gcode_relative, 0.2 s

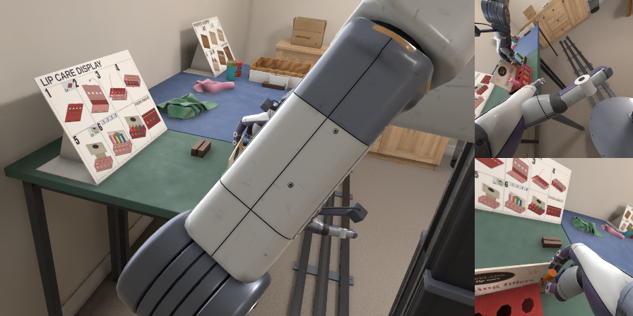R 414 -319 872, 19 20 -96, 89 -44 8, 24, tips 15 26 124, 24 65 125, 6 65 125, -10 40 66, -21 39 60. L 179 8 835, -4 -2 -100, -29 96 -1, 96, tips 123 -21 42, 27 -144 97, 4 -153 102, -18 -145 97, -39 -123 85. Base. Camera 113 626 1350, 28 -84 -46, -93 -36 10

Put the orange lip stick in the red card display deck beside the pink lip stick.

T1 G91 G1 X-0.1 Y-0.1 Z-2.3 A0.0 B0.0 C0.0 S16.1
T1 M100 (thumb) 0.0 2.2 0.0
T1 M100 (index) 0.0 -3.4 0.0
T1 M100 (middle) 0.0 -3.4 0.0
